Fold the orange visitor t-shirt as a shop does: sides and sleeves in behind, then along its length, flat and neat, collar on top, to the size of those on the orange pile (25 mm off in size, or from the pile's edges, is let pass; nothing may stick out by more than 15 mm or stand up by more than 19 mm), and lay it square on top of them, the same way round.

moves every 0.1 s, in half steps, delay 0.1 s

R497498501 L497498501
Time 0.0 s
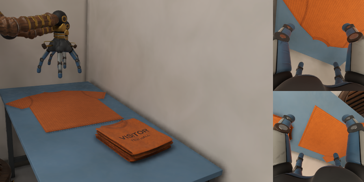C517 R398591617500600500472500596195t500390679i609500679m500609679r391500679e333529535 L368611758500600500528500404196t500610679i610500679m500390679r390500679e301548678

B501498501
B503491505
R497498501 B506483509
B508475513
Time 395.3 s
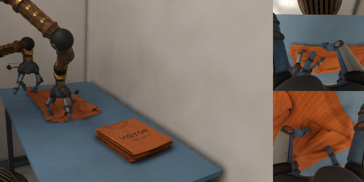C517 R389667652500600501419500442090t500445679i646500657m500555679r354500658e414542567 L341633651500600500402500520030t500525678i646500658m500475679r354500657e242586677

R499502502t500490499m499510500
R503500503t500483500m499517500
R503500503t500478500m499524500
R501502503t500475499m500529499
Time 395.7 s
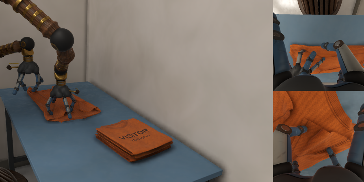C517 R390667652500600501419500442113t500432678i646500657m499564679r354500658e414541567 L341633651500600500402500520030t500525678i646500658m500475679r354500657e242586677

R501502503t500477498m500529498
R501500503t500484498m500523497
R503500503t500496500
R502500505t500511502m501501501
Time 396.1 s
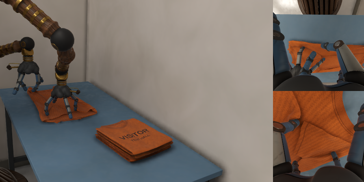C517 R391667653500600501419500442169t500406677i646500657m499594677r354500658e414541568 L341633651500600500402500520030t500525678i646500658m500475679r354500657e242586677

R502500505t500524502i497500503m501477503r504500503
R503500503t500532499i494500505m501457501r507500506
R503502503t500535495i492500506m500444494r508500506
R505504504t500525495i492500506m500457493r508500506
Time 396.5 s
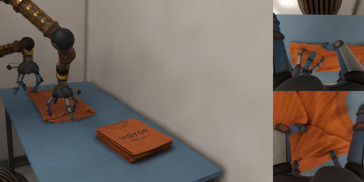C517 R392667654499600500419500442098t500442677i640500663m500559677r361500663e414541569 L341633651500600500402500520030t500525678i646500658m500475679r354500657e242586677

R505500504t500515497i492500506m500478495r508500506
R503498503t500517498i492500505m500486497r508500505
R503500503t500510501i492500505m500498502r508500505
R502500505t500503502i492500505m500504503r508500505
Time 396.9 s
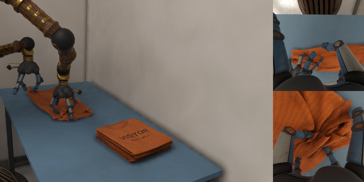C517 R393668655500600501419500442053t500462674i631500669m500535672r370500669e414541569 L341633651500600500402500520030t500525678i646500658m500475679r354500657e242586677

R503500503t500500503i492500505m500505504r508500505
R501500503t500499502i491500505m500505503r509500505
R501500503t500499502i495500502m500504503r504500502
R503502503i502500499r497500498
